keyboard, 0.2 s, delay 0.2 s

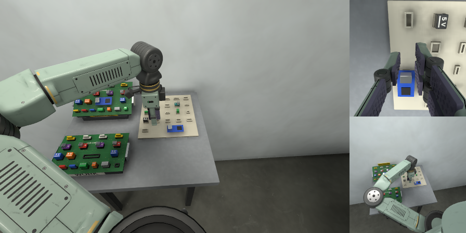R -79 445 417, -1 100 -1, -6 1 100, 20. Base. Camera 529, 0 72 69, 100 0 0

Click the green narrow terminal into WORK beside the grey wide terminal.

> d31 f8 w36
